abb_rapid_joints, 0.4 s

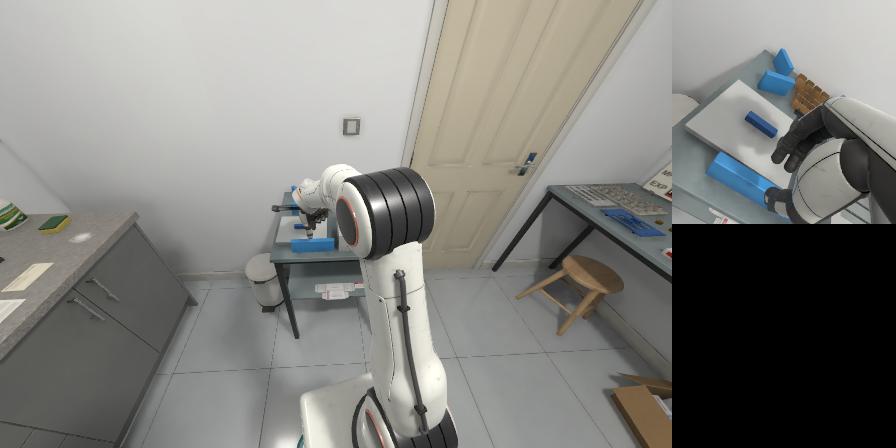R joints -7 21 103 -36 27 36, 717 59 127, 0 1 -100, 98 -21 -1, 32, tips 21 40 177, 34 93 178, 9 93 178, -14 57 94, -31 56 85. Torso joints 542. Base. Camera 24 135 757, 73 -20 -65, -26 -97 0
MoveAbsJ [-7.0,21.2,102.9,-36.0,26.9,36.1], vmax, fine, tool0;
g_MoveTo 31.6;
Set_thumb [21.3,40.2,176.6];
Set_index [33.9,93.1,177.8];
Set_middle [8.5,93.1,177.9];
Set_ring [-14.0,57.1,93.6];
Set_little [-30.6,55.5,84.9];
Set_torso [541.9];
Set_base [0.0,0.0,0.0];

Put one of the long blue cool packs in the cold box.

MoveAbsJ [-6.7,21.2,103.1,-35.7,26.6,35.7], vmax, fine, tool0;
Set_thumb [21.0,40.2,176.6];
Set_index [33.2,93.4,178.5];
Set_middle [8.5,93.2,178.0];
Set_ring [-14.1,57.3,93.8];
Set_little [-30.3,55.6,85.0];
